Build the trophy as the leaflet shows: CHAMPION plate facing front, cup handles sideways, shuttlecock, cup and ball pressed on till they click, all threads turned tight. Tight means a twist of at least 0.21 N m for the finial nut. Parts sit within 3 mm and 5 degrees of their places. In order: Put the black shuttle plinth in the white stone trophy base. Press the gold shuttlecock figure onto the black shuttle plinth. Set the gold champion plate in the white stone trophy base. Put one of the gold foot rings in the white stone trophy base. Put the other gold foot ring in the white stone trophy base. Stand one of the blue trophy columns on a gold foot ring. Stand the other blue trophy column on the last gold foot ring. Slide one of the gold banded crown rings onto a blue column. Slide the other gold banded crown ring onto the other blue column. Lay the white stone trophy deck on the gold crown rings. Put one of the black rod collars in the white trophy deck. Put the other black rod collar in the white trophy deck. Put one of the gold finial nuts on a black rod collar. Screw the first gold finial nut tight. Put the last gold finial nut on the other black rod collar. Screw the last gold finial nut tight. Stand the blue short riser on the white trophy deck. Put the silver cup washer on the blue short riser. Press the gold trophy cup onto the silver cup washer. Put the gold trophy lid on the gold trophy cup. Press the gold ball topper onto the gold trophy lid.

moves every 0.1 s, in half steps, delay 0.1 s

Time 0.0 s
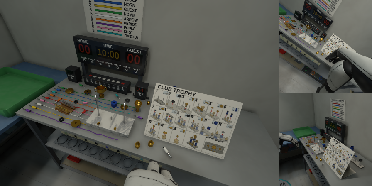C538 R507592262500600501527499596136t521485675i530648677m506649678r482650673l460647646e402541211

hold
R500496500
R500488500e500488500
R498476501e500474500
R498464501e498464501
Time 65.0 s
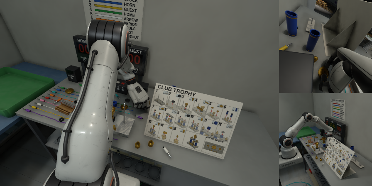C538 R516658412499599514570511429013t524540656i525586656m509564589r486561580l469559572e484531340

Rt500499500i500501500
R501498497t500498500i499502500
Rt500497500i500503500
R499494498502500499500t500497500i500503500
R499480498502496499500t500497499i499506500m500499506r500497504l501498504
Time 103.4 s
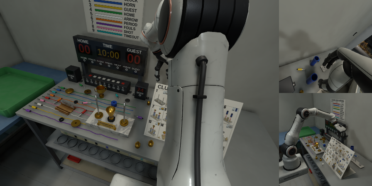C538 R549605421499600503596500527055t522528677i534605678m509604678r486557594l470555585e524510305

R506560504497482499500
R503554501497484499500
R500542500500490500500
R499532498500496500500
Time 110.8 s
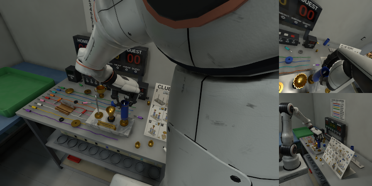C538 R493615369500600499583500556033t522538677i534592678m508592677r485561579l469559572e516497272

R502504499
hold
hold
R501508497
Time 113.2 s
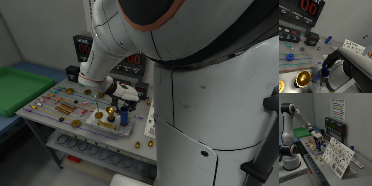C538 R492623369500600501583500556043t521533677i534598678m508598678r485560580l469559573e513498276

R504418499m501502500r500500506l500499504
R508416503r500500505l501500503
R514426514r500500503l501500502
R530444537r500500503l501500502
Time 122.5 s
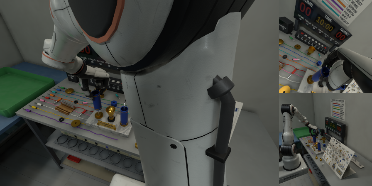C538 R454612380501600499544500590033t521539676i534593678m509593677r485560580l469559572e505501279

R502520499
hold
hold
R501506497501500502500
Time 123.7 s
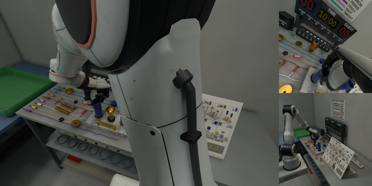C538 R454624380500600501544499590033t521539676i534593678m509593677r485560580l469559572e501503283

hold
hold
Rt501518495i499490497m500492497
Rt500506499i500497499m500497499
R502498499t500499500i500501500m500501500
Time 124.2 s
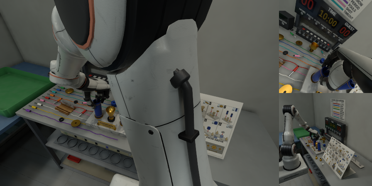C538 R454625380500600501544499590033t521539676i534593678m509593677r485560580l469559572e501503284

Rt500499500m500501500
Rt500499500i499502500m500502500
R501494497t500498500i500502500m500502500
R501476497t500495500i500507500m500506500r500499502l500499502
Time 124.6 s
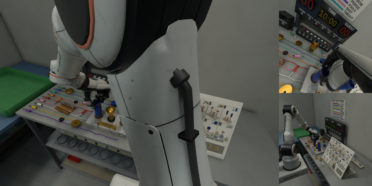C538 R454625380500600501544499590038t521536677i534595678m509595677r485560580l469559572e501503284

R502452499t500492500i500509500m500508500r501496504
R504430499m500507500r500498508l501497507
R502418499r500499506l501499504
R498422505500496500500r500500504l501498507
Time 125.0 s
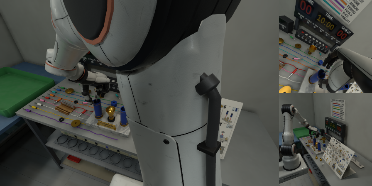C538 R454613380500600501544499590054t521529677i534604678m509603677r486557586l469557577e504501280

R491434515498490501500i500501500m500502500r500500503l501499506
R479452539498484501500r500500503
R465474562500480500500r500500503
R454494579500476500500r500500503
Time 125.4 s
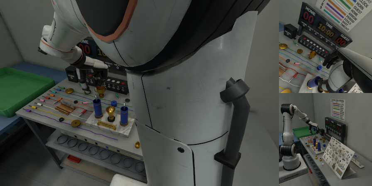C538 R450601386500600500536500593056t521528677i534605678m509605677r486557590l470556584e507500278

R447502588500472500500r500500503l500500501
R447506593501470502500
R448510590503470503500
R448516590503472503500
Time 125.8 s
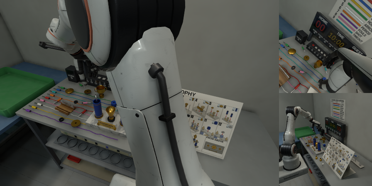C538 R439602406501600499515501599056t521528677i534605678m509606677r486557593l469556585e499507291

R448524586503472503500
R448534586503472503500
R452544584503472503500
R457558576504472505500
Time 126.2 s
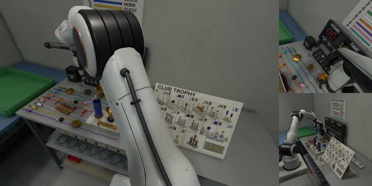C538 R427608425501600498493502600056t521528677i534605678m509606677r486557593l469556585e491521307

R462568567504472505500
R469580551504472505500
R476586538504474505500
R488584524504476505500
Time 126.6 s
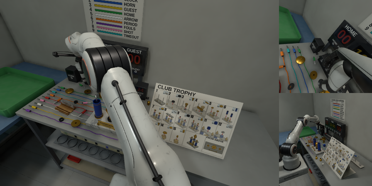C538 R419624439501600498471502596056t521528677i534605678m509606677r486557593l469556585e486540321

R494574513503480503500
R498558505501488504500
R500546500501494504500
R502524499
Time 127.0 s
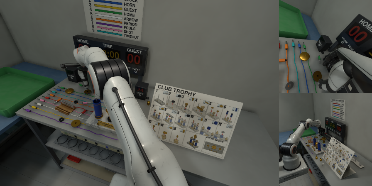C538 R417639442500600499459501591056t521528677i534605678m509606677r486557593l469556585e486551326

hold
R501496497
hold
R503502497
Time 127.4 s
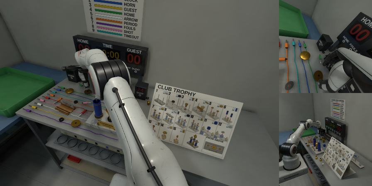C538 R417641442500600500459500591056t521528677i534605678m509606677r486557593l469556585e486552327

R503518497
R503538497
R502548495500498500500
R500548496
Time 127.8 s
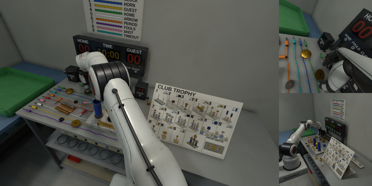C538 R418647442500600499459500591056t521528677i534605678m509606677r486557593l469556585e486553327

R501538497
R501526497
R501510497
R501502497
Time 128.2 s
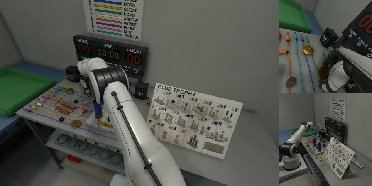C538 R417655442500600500458500591057t521527677i534605678m509606677r486557593l469556585e485558328

hold
Rt501500500
Rt501503500i500498500m500498500
R503500497t501505500i500496500m500496500
R503498497
Rt500505500i500496500m500496500
R501500497t500504500i500496500m500496500
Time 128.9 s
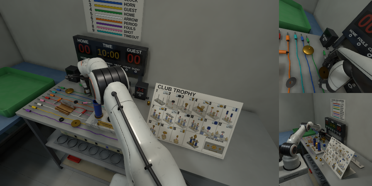C538 R418655442500600499458500591050t521531677i534602678m509602677r486557593l469556585e485558328

Rt500504500i500496500m500496500
Rt500504500i500496500m500496500
Rt500500499i500501500m500496500
Rt500502500i499500500m500501500
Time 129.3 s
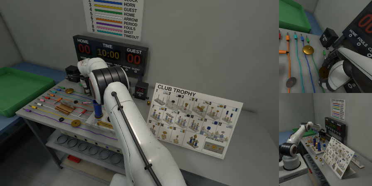C538 R418655442500600499458500591044t521533677i534598678m509598678r486557593l469556585e485558328

Rt501509498i499497499m500498499r500500498l501500498
Rt501517497i499493499m500495498r500500496l501501496
Rt502521495i499490498m500491497r500500496
Rt501519496r500500496l501501496
Ri499490498m500491497r500500496l501501497
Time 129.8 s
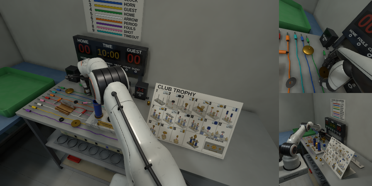C538 R417655442499600500458500591041t522535676i533598678m509598677r486557590l470556581e485558328

Rr500500496l501501497
Rr500501496l500501497
hold
Rr499501496l500501497
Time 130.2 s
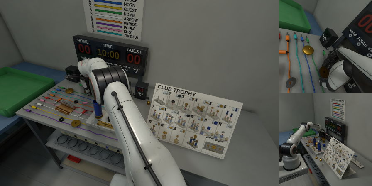C538 R417655442499600500458500591041t522535676i534597678m509597677r486558585l470558577e485558328

R501496497
R501480497r499501497l500501497
R503458497
R503432497502504499500r500502498l500501498
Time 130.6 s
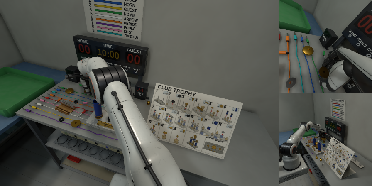C538 R417653442500600499458500591041t521535676i534597678m509597677r486559581l469559574e485557328

R502416495500510500500
R504404490500512500500
R511398485500514500500
R516394476500514500500
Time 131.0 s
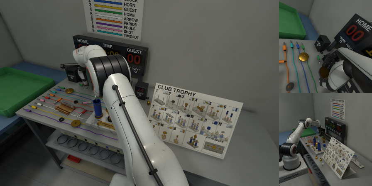C538 R418635440499600500465499594041t521535676i534597678m509597677r486560580l469560572e486548325

R519398467499514498500
R525402455499514498500
R530410447499514498500
R537420437499514498500
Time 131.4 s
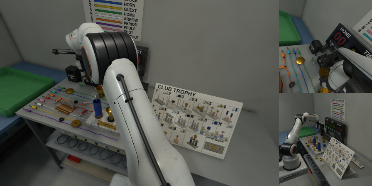C538 R423613433498600501476499597041t521535676i534597678m509597677r486560580l469560572e490531316

R543430431497514497500
R548440422497516497500
R549450418497516499500
R552460410497514499500
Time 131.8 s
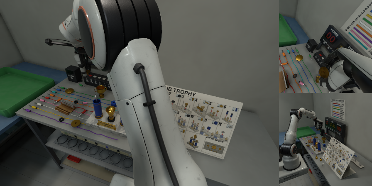C538 R432599418498600501488499599041t521535676i534597678m509597677r486560580l469560572e497515302

R555470411497514497500
R555480411497514497500
R556484408497514497500
R554490409497514497500
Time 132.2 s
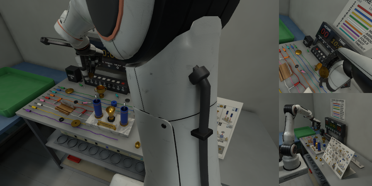C538 R444594398498600502498498600041t521535676i534597678m509597677r486560580l469560572e506502285

R549498418497514497500
R540516434497512497500
R529530454497508497500
R516540474497506497500
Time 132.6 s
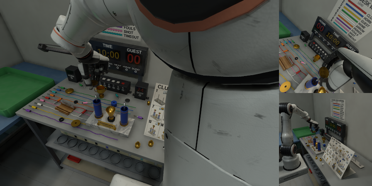C538 R453595382498600502508498600041t521535676i534597678m509597677r486560580l469560572e515497271

R506538489
R503524497
hold
hold
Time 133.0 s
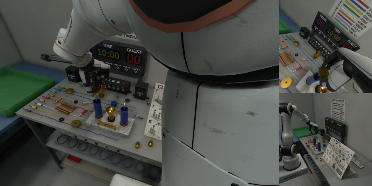C538 R454602380499600500510500599041t521535676i534597678m509597677r486560580l469560572e514497271

hold
R502506499
R502516499
R502518499
R502514499
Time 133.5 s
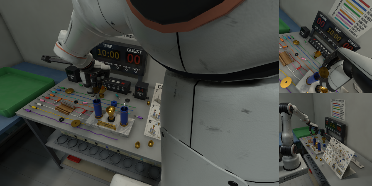C538 R454603380500600500510500600041t521535676i534597678m509597677r486560580l469560572e514497272

R501512497
R501510497
R502510499
R502510499
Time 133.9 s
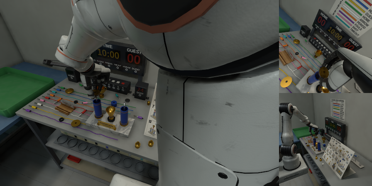C538 R454607380500600500510500599041t521535676i534597678m509597677r486560580l469560572e513497273

hold
hold
hold
R503508497
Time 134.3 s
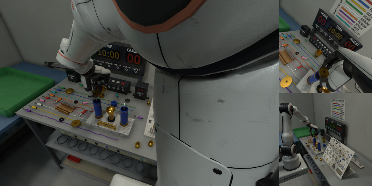C538 R454608380500600500510500599041t521535676i534597678m509597677r486560580l469560572e513498273

R503520497
R502528499
R502532499
R502534499
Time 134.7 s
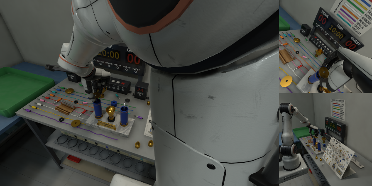C538 R454612380500600500510500600041t521535676i534597678m509597677r486560580l469560572e512498275

R502530499
R501524497
R501518497
R501508497
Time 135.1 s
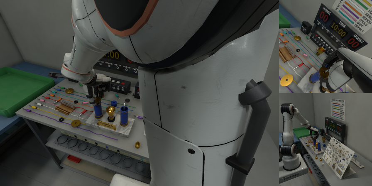C538 R454619380500600500510500599041t521535676i534597678m509597677r486560580l469560572e509499277

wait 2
Rt501509498i499495499m500495499
R504500499t501500500i500500501m500499500
Rt500499500i500501500m500501500
R503498497t500499500i500502500m500502500
Rt500499500i500502499m500503500
R501494497t500498500i500503500m500503500
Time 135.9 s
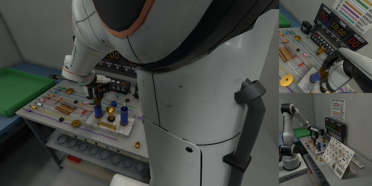C538 R454620380500600500510500599045t521533676i534599678m509599678r486560580l469560572e509499278

R502476499t500494500i500506500m500506500r500500504l501497503
R502454499m500504500r500498505l500498504
R502436499m500503500r500496506l501497508
R499428498500498500500r500498508l501499505
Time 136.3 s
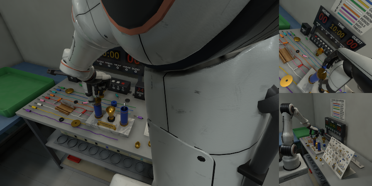C538 R454613380500600501510500599056t521528676i534605678m509605678r486559584l469557576e511498276

R489434494500486500500
R476448488500474500500r500501505l500500502
R461472483500468500500r500500503l500500502
R451492479500466500500r500500503l500500502
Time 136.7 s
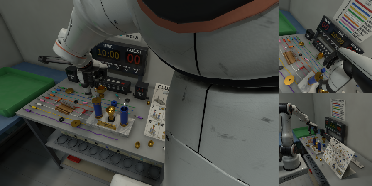C538 R450600379499600501497499600057t521527676i534606678m509605678r486557591l469556581e515497270

R448508478498466501500l501500502
R448514478498464501500l501500502
R450524477499464503500
R454530478499466503500l500499501
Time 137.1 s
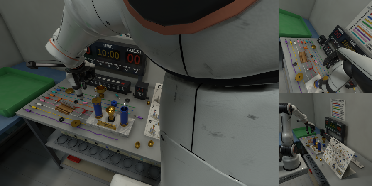C538 R438603374501600500470500595057t521527676i534606678m509605678r486557594l470556583e514497271

R459538480499466503500l500499501
R463544483499466503500
R471550486499468503500
R478552487499468503500
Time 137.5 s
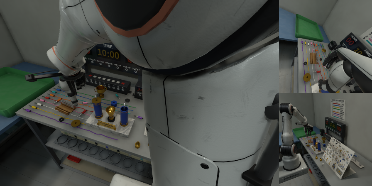C538 R429611370501600500446500584057t521527676i534606678m509605678r486557594l470555584e510498274

R485550491499470503500
R489546494500472504500
R491544495500476504500
R496544495499476503500
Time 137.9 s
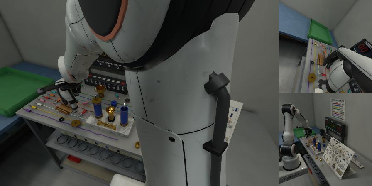C538 R425622369500600500429500570057t521527676i534606678m509605678r486557594l470555585e506501281

R496546495498474501500
R497548497501474502500
R499550498501472502500
R501550497499474503500
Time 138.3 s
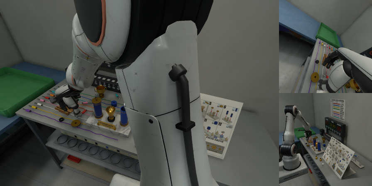C538 R424632368500600500416500554057t521527676i534606678m509605678r486557594l470555585e503504287

R500546500499482503500
R502536499499490503500
R503518497
hold
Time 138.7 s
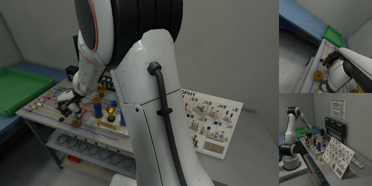C538 R423641368500600500410500543057t521527676i534606678m509605678r486557594l470555585e500509294

R501498497500500500500
hold
hold
R502520499
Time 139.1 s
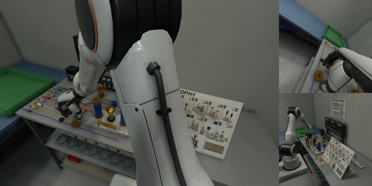C538 R423641368500600500410500543057t521527676i534606678m509605678r486557594l470555585e500509295

R504542499
R504552499
R502546499
R502536499
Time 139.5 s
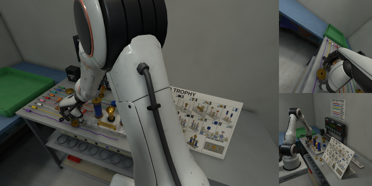C538 R424650368500600499410500543057t521527676i534606678m509605678r486557594l470555585e497512299

R502526499
R502512499
hold
hold
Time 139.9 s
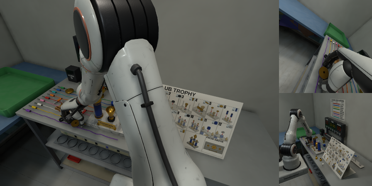C538 R423655369499600500410500543057t521527676i534605678m509605678r486557594l470555585e495515302

R501500497t500502500i500497500m500498500
R501498497t500504500i500495500m500496500
Rm500496500
R503500497t500504500i500495500m500496500
Rt500504500i500495500m500496500
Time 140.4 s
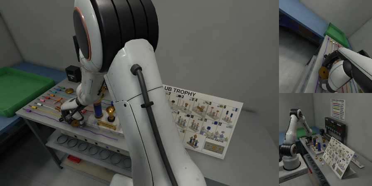C538 R423655369499600500410500543050t521530676i534601678m509601678r486557594l470555585e495515301

Ri500495500m500496500
Rt500504500i500495500m500496500
Rt500499500i499500500m500496500
Rm500496500
Rt501504500i500497500m500499500
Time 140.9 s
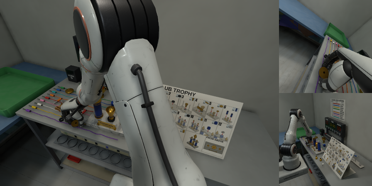C538 R423655368499600500410500543044t521532677i534597678m509596678r486557594l470555585e495515301

R501498497t501513498i500493499m500497499r500500497l501501498
R502482499t502520496i499490498m500494498r500500496l501501496
R502460499t502521495i499489497m500492497r500500496
R502436499t502521495i498487497m500491497r500500496l501501496
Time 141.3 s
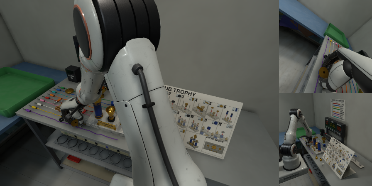C538 R424653369500600500410500543041t521534676i534597679m509596678r486557591l470556582e496514301

R504422499r500500496l501501497
R510406498m500491497r500500496l501501497
R516400498r500501496l500501497
R526396500
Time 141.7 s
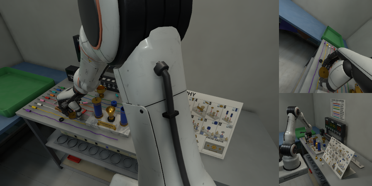C538 R425635368499600500410499543040t521534676i534596678m509595678r486557586l470557578e501507293

R535402501r499501496l500501497
R546404501
R556410501r499501497l500501497
R568420503
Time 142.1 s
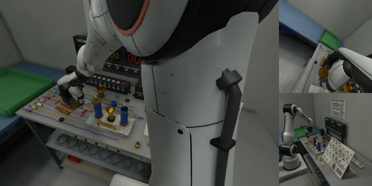C538 R433614369499600500410499543040t521534676i534596678m509595678r486558582l469559574e511500282

R577428503497502497500r500502498l500501498
R587438502
R592450499
R600460501r500502499
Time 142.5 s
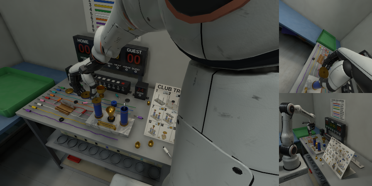C538 R450599369499600500410499544040t521534676i534596678m509595678r486560580l469560572e519496272

R600470503
R605478503
R602486502
R602490502
